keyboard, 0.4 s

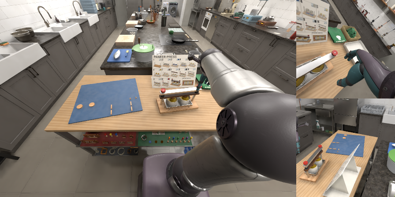R 332 392 458, 0 100 0, 81 0 58, 78, tips 14 0 125, 24 93 126, 6 93 125, -10 40 66, -22 39 60. Base. Head 0 48. Camera 1511, 0 74 67, 100 0 0

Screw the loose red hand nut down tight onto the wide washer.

esc
